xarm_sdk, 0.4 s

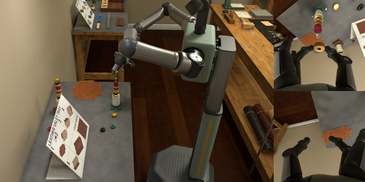R 587 -288 184, 41 4 -91, -9 100 0, 53, tips 0 -36 145, 23 103 129, 0 35 146, -23 101 131. L 547 27 309, 36 -9 -93, 26 96 1, 28, tips 0 23 144, 23 -78 145, 0 -22 146, -23 -78 146. Base. Camera 115 1545 1291, 15 -80 -59, -98 -21 4
right.set_servo_cartesian([587.2, -288.2, 183.8, -179.9, 24.3, -174.5])
right.set_gripper_position(360)
right.move_thumb(0.0, -36.2, 144.7)
right.move_index(23.0, 102.9, 129.0)
right.move_middle(0.0, 34.9, 146.0)
right.move_ring(-23.0, 100.7, 130.9)
left.set_servo_cartesian([546.8, 27.2, 309.4, 179.2, 21.8, 164.5])
left.set_gripper_position(188)
left.move_thumb(0.0, 23.5, 144.5)
left.move_index(23.0, -77.8, 144.8)
left.move_middle(0.0, -22.2, 145.9)
left.move_ring(-23.0, -77.9, 145.5)
base.move(0.0, 0.0, 0.0)

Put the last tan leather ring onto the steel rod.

right.set_servo_cartesian([587.3, -287.7, 183.7, -179.8, 24.3, -174.5])
right.set_gripper_position(367)
right.move_thumb(0.0, -36.2, 144.6)
right.move_index(23.0, 102.8, 129.1)
right.move_middle(0.0, 35.3, 146.1)
right.move_ring(-23.0, 103.6, 129.0)
left.set_servo_cartesian([548.5, 17.1, 297.2, 179.4, 21.9, 164.5])
left.set_gripper_position(86)
left.move_thumb(0.0, 17.3, 142.5)
left.move_index(23.0, -77.5, 145.0)
left.move_middle(0.0, -12.4, 142.9)
left.move_ring(-23.0, -78.2, 145.1)
base.move(0.0, 0.1, 0.0)
